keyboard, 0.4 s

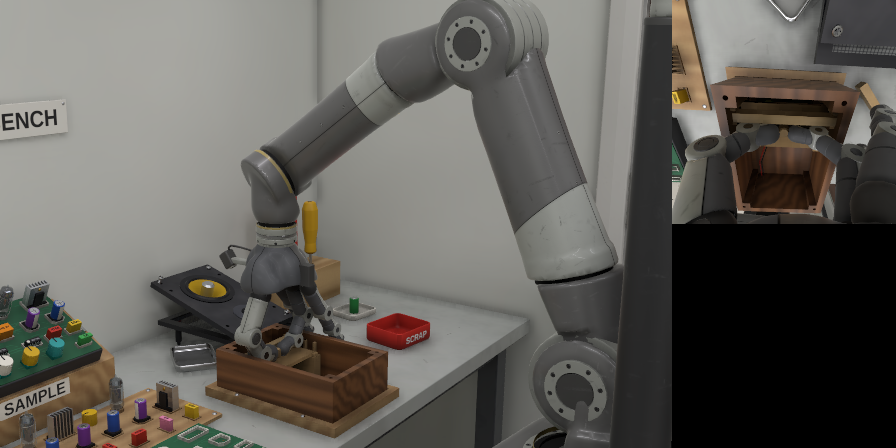R -85 488 1227, 0 100 -1, 58 1 82, 9, tips 0 -18 157, 30 115 165, 0 14 159, -30 113 167. Base. Camera 1341, 0 23 97, 100 -1 0

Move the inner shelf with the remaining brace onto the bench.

> r3 x9 index 0 -10 6 ring 0 -5 3
